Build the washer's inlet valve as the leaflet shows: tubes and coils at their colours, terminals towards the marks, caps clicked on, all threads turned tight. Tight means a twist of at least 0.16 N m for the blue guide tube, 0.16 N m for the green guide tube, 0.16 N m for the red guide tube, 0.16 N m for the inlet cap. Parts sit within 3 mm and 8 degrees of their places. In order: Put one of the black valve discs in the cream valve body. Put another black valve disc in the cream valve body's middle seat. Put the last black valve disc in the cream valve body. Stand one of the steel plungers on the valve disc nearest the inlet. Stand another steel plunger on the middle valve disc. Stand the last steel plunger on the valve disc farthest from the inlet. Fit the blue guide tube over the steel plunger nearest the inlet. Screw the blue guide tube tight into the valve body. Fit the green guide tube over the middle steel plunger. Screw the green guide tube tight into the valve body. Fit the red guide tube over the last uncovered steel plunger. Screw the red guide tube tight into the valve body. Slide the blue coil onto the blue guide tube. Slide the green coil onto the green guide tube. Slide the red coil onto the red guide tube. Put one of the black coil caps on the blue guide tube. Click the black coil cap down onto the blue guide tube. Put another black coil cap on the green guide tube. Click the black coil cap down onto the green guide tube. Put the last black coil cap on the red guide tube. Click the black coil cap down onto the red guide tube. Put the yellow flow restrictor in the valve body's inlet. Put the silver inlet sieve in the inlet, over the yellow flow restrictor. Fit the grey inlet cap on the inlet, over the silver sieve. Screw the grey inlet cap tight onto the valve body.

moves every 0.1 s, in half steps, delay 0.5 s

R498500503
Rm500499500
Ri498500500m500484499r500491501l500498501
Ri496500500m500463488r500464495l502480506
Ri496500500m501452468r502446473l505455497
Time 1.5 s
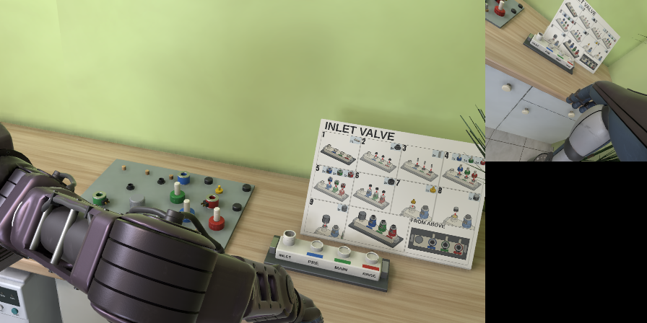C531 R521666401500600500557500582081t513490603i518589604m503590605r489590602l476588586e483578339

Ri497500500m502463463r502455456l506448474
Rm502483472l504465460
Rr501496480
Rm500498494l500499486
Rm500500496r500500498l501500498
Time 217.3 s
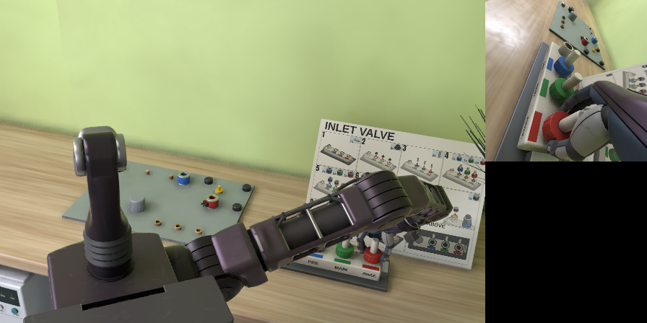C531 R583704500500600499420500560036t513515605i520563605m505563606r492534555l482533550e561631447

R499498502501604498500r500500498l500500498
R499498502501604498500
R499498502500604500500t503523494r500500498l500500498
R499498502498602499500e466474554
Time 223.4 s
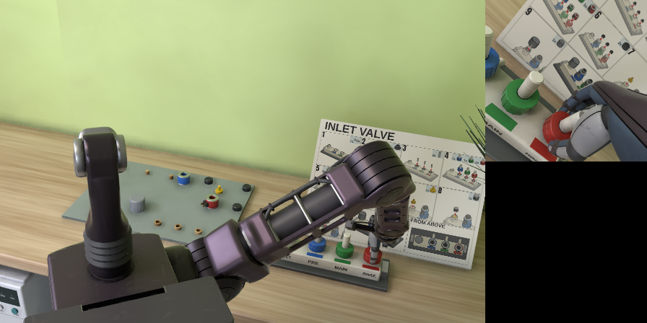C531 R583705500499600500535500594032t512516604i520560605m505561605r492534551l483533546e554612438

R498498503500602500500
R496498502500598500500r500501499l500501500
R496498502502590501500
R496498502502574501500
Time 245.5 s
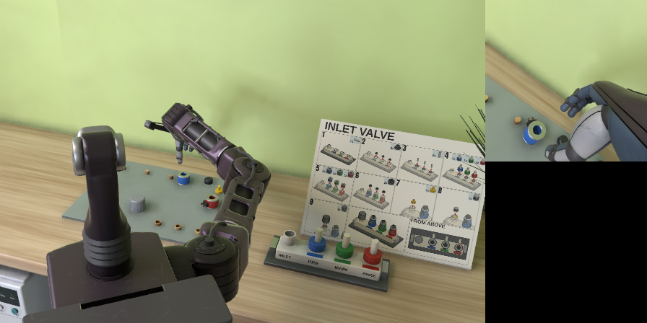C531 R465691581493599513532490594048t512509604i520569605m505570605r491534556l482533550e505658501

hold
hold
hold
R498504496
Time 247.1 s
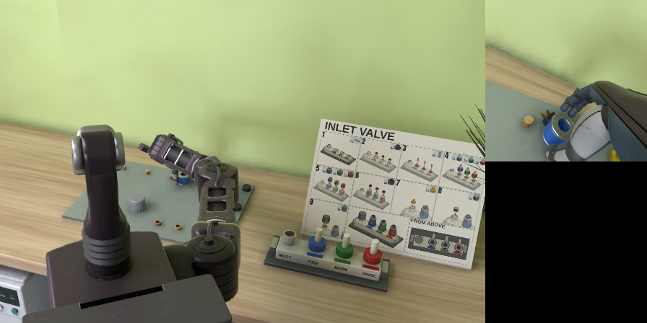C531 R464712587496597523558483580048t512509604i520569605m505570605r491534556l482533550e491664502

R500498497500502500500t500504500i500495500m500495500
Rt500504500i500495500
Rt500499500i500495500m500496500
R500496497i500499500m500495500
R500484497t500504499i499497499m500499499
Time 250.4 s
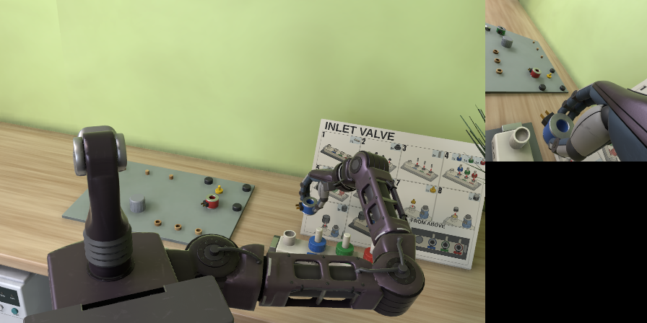C531 R546681513478597507454483587029t512518604i521559605m505559605r492535547l482535543e568661428

R497508500500500500500e500500500
R497504500e500498500
Re500500503
hold
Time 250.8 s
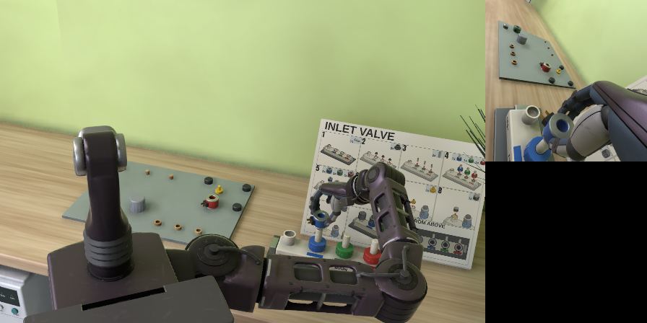C531 R551686509478597505447484583029t512518604i521559605m505559605r492535547l482535543e568662424

hold
hold
R497498500
R496498502
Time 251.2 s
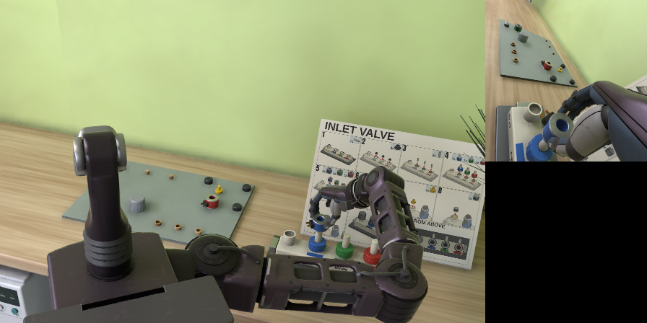C531 R551688508478597505447484583028t514518604i521559605m505559605r492536547l482535543e568661423

hold
R498500503
Rt501522494
R497498500
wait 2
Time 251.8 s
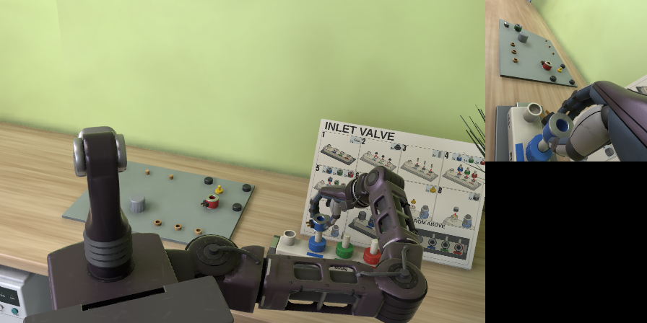C531 R551688509478597505447484583028t514518604i521559605m505559605r492536547l482535543e568661424

R494500501 B499499500
R493500503
R492498501 B498498500
R489498502 B498497500
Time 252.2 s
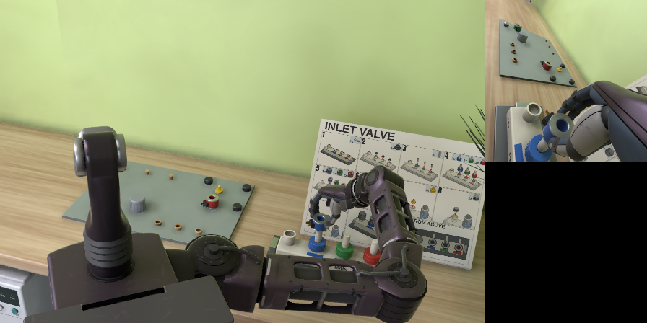C531 R551688509478597505447484583028t513518604i521559605m505559605r492536547l482535543e568661424

R488498503 B497496500
R488500503 B496495500
R483500503 B495494500
R480498503 B495493500
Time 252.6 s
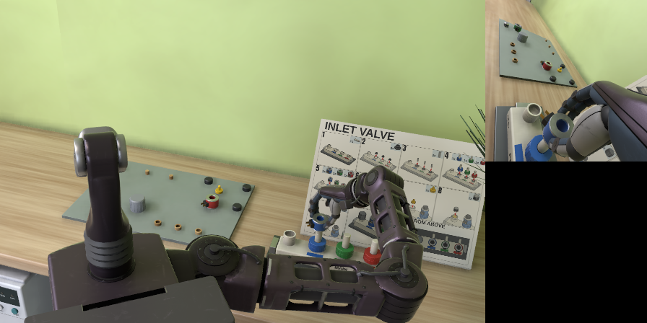C531 R551688509478597505447484583028t512518604i521559605m505559605r492536547l482535543e568661424

R479498505 B495493500
R478498506 B494493500
R477500508t503523493 B494492500
R475498507 B493491500
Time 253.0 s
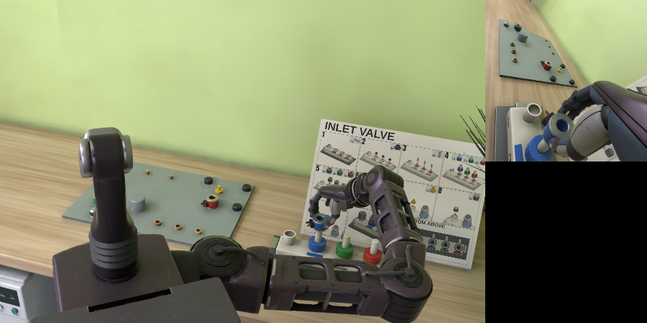C531 R551688509478597505447484583028t512518604i521559605m505559605r492536547l482535543e570661424

R475500507 B493490500
R474498506 B492490500
R468498506 B492489500
R470498508 B491489500
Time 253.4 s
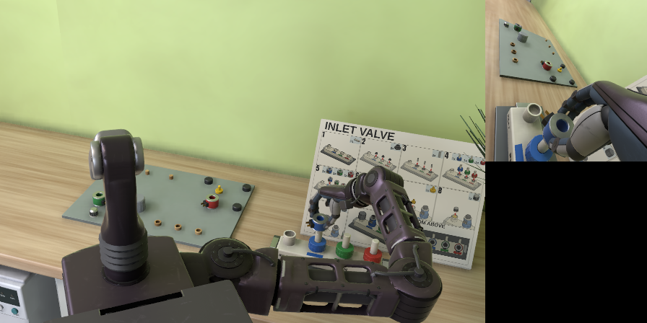C531 R551688509478597505447484584028t512518604i521559605m505559605r492536547l482535543e574661423

R469500509 B491488500
R469500509 B491488500
R467498508 B491488500
R464498509 B490487500
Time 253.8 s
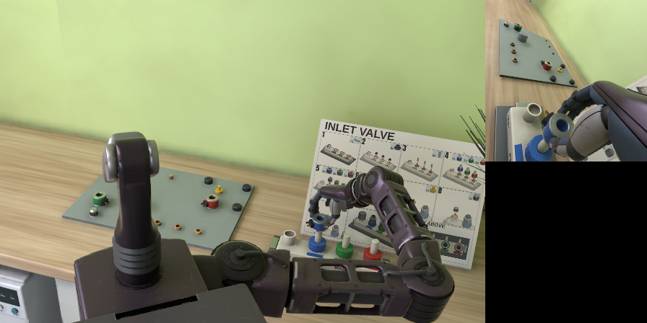C531 R551688509478597505447484584028t512518604i521559605m505559605r492536547l482535543e579660423

R463498507 B489487500
R466498510 B489487500
R464498509 B489486500
R463498510 B490486500
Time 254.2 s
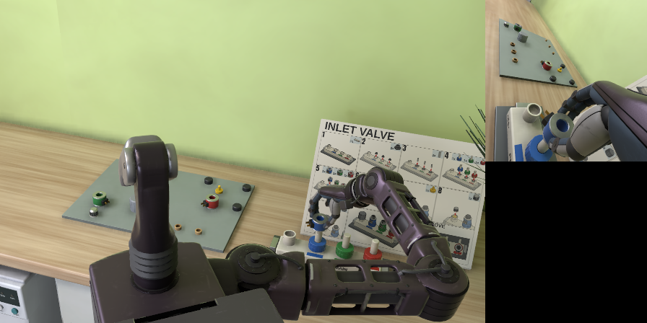C531 R551688509478597505447484584028t512518604i521559605m505559605r492536547l482535543e585659424

R463500510 B490486500
R463500510 B489486500
R461498509 B489486500
R463498507 B489486499
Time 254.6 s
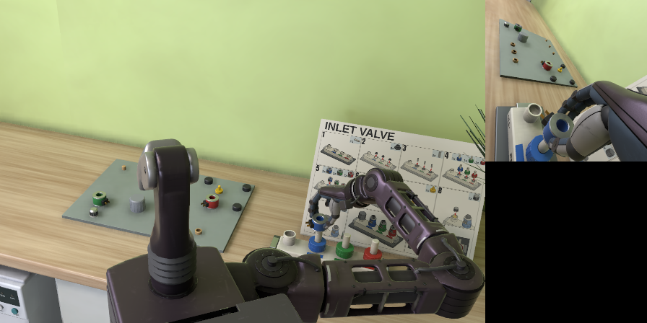C531 R551688509478597505447484584028t512518604i521559605m505559605r492536547l482535543e591658425

R461498509 B489486499
R463500510 B489486500
R464500509 B490486500
R466498510 B490487500
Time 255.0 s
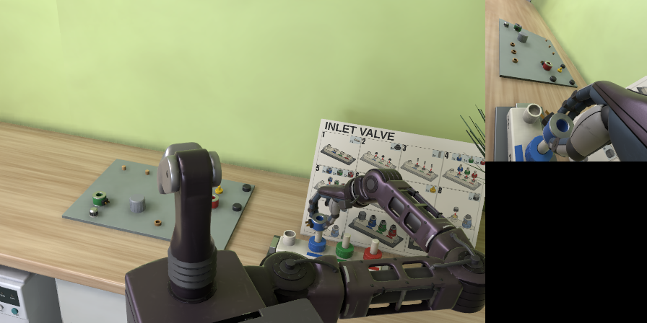C531 R551688509478597505447484584028t512518604i521559605m505559605r492536547l482535543e598657427

R466498510 B490487500
R464498509 B490487500
R465498507 B490487500
R470500508 B490488500
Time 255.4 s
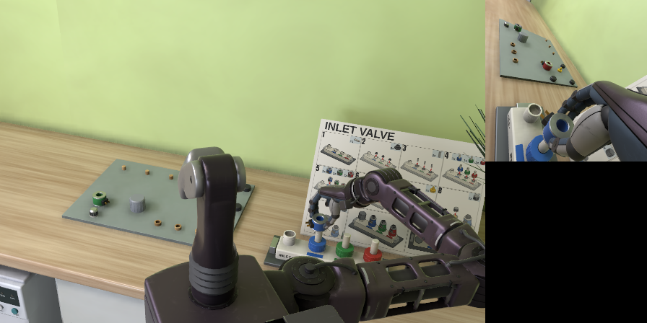C531 R551688509478597505447484584028t513518604i521559605m505559605r492536547l482535543e605656430

R470500508 B491489500
R468498506 B492489500
R468498506 B492489500
R473500507 B492490500
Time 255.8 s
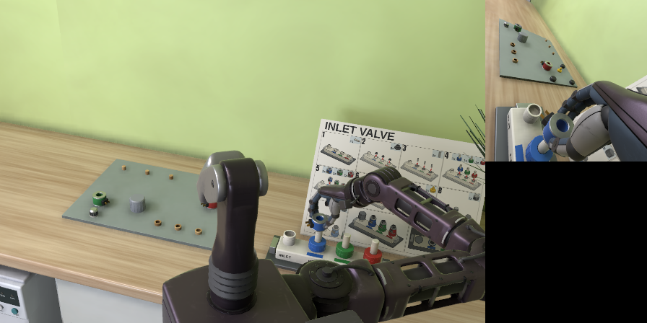C531 R551688509478597505448484584028t513518604i521559605m505559605r492536547l482535543e610655433

R476500505 B492491500
R475498504 B493491500
R476498505 B494491500
R479500505t504523493i497487496m500491497 B494492500
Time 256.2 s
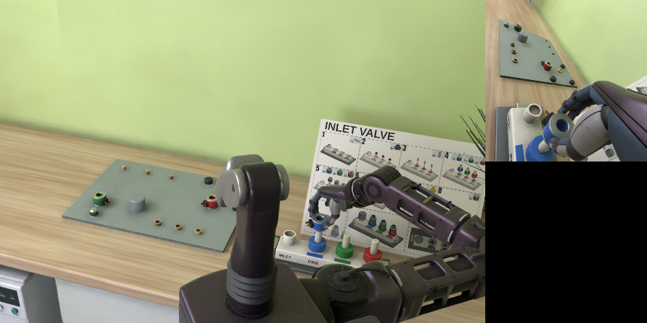C531 R551688509478597505448484584028t513518604i521559605m505559605r492536547l482535543e615655436

R481500506 B494493500
R483498503 B495494500
R483498503 B496495500
R486498502 B497495500
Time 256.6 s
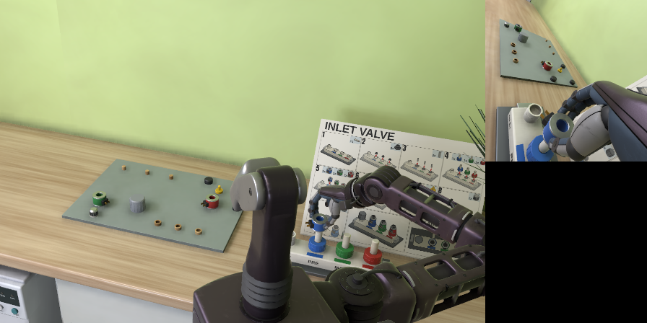C531 R551688508478597505448484584028t513518604i521559605m505559605r492536547l482535543e618655438

R489498502 B497496500
R489498502 B497497500
Rt501523493i499487497 B498498500
R493498500 B499498500
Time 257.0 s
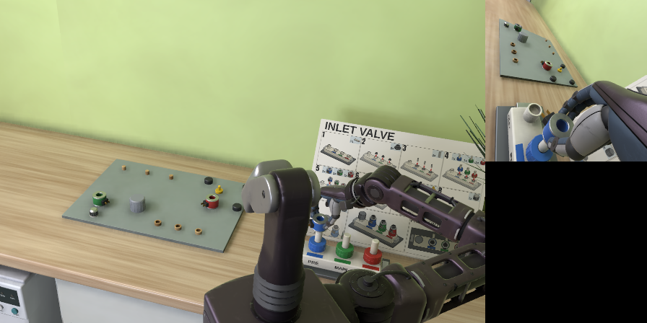C531 R551688508478597505448484584029t514518604i519559605m505559604r492536547l482535543e620655440

R496500499
hold
hold
hold
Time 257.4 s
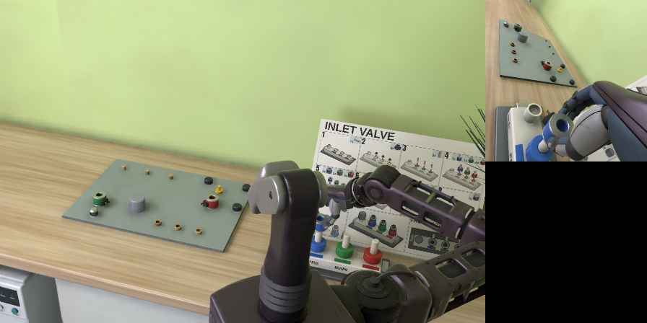C531 R551688509478597505448484584029t514518604i519559605m505559604r492536547l482535543e622655441

R498498499500490500500
R498498499500478500500
R497500500500470500500t500523493
R499500502500466500500
R499500502500464500500
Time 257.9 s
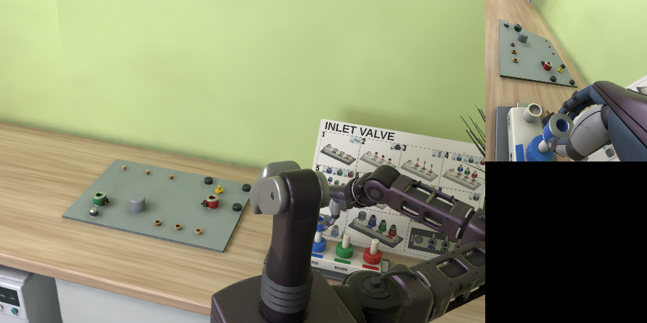C531 R551688509478597505448484584029t514518604i520559605m505559605r492536547l482535543e622655442

R497498500500464500500
R497498498500464500500
R498498499500464500500
R497500500500462500500
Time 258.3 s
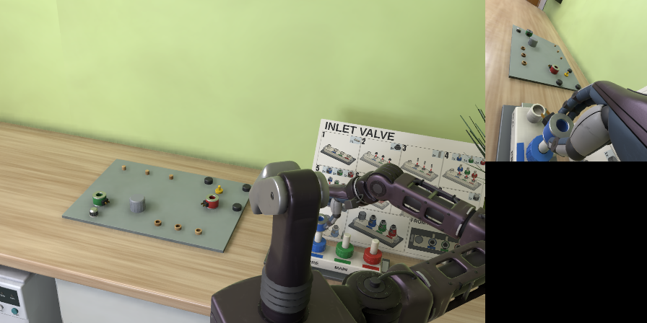C531 R551688508478597502437484576029t513518604i520559605m505559605r492536547l482535543e622655443

R497498500500464500500
R497498500500464500500
R498498499501464498500
R498500499501464498500
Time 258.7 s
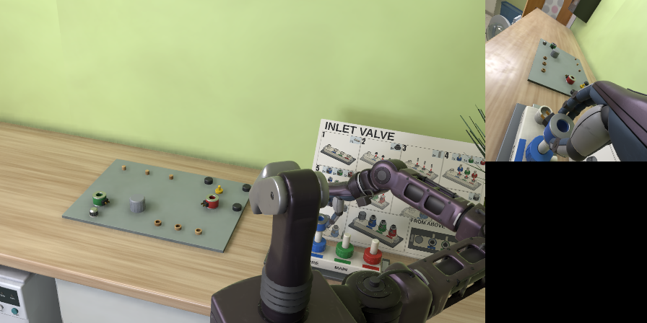C531 R551688509478597496420484558029t512518604i520559605m505560605r492536547l482535543e620655446

R497500500500462500500
R496498499500464500500t503522493
R496498499500464500500
R497500498500468500500
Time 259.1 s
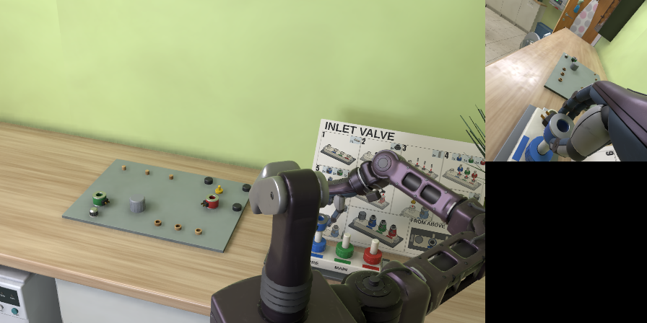C531 R551688509479597490408483535028t511518604i520559605m505560605r492536547l482535543e616655451

R498500499500474500500
R498498499501484498500
hold
R500498497e498484499
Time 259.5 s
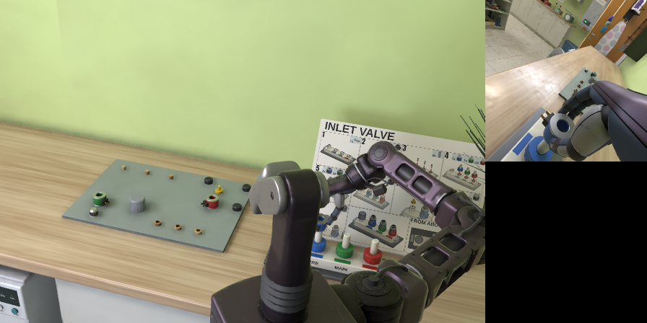C531 R551688509482597486402483509029t512518604i520559605m505560605r492536547l482535543e611656457

Re500488500
hold
hold
R498500499496502495500e494484505
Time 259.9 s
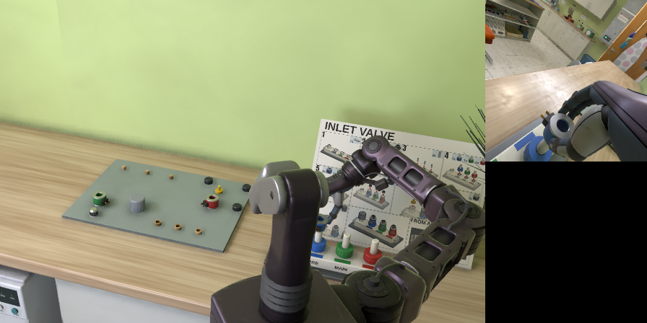C531 R551688509485597483402483490029t512518604i520559605m505560605r492536547l482535543e607655462

R502500501493502490500e487470511
R502500501492502487500e485464511
R500500500492502487500e484464508
R499500502
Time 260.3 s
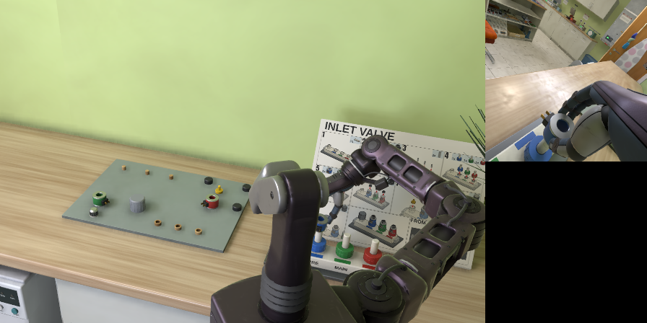C531 R551688509486597483402484490029t512518604i520559605m505560605r492536547l482535543e607653462

R497502500
R494506498
R494506498
R497508498
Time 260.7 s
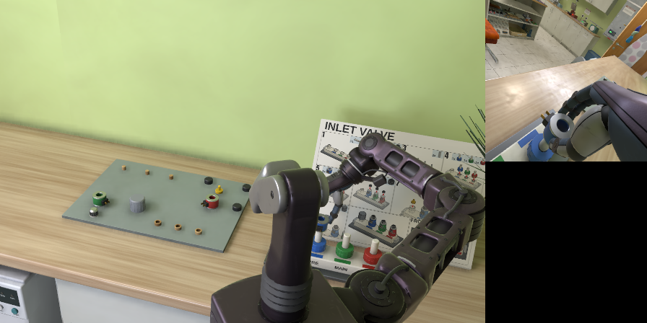C531 R551688509491597479401489491029t512518604i520559605m505560605r492536547l482535543e605648463

R500514497
R500522497
R498526499
R498526499
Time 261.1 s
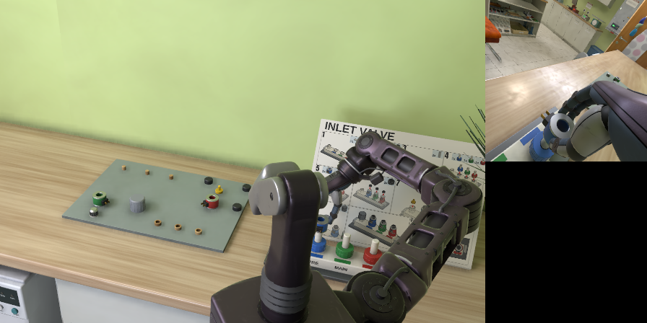C531 R551689509494597477401492492029t512518604i520559605m505560605r492536547l482535543e604645464

R498524499
R498516499
R498508499
hold
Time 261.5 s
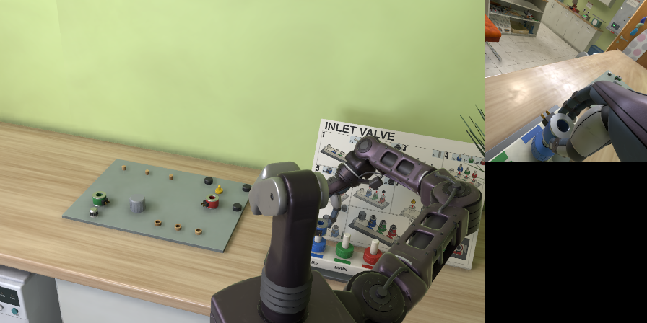C531 R551692509494597477401492492029t512518604i520559605m505560605r492536547l482535543e604646464

hold
R498500499498500499500t502517496i499491498m500493498
Rt501506499i500497499m500498499
Rt500499500i500501500m500501500
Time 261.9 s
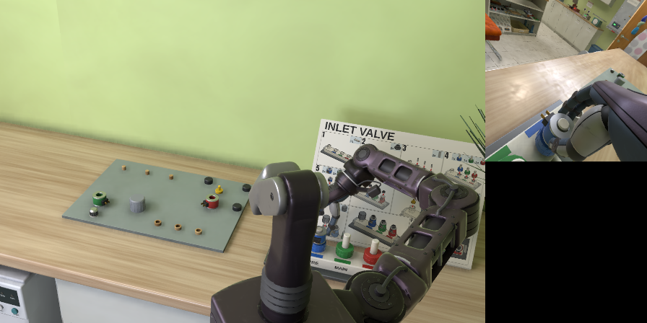C531 R551697509494597477401492492029t512518604i520559605m505560605r492536547l482535543e604648465

Rt500497500i500503500m500503500
R500496497t500495500i500505500m500505500
R500492497t500491500i500510500m500510500r500500503l500499503
R497480498t500493500i500508500m500507500r500499503
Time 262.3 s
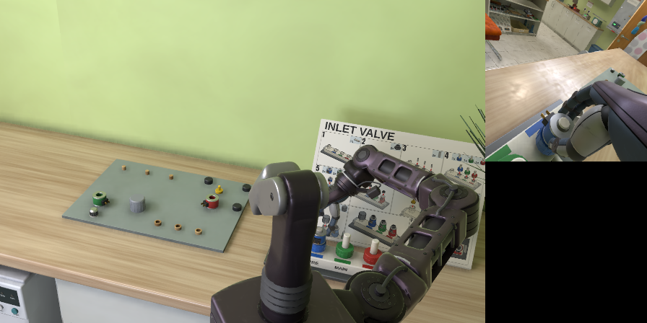C531 R551698509494597477401492492029t512518604i520559605m505560605r492536547l482535543e603648465

R496468499t500496500r500498506l501498505
R484462505i500501500r500499503l500500503
R467464515503498500500t500501500m500500501r500500503
R441476526506494499500r500500502l500500501e454480533
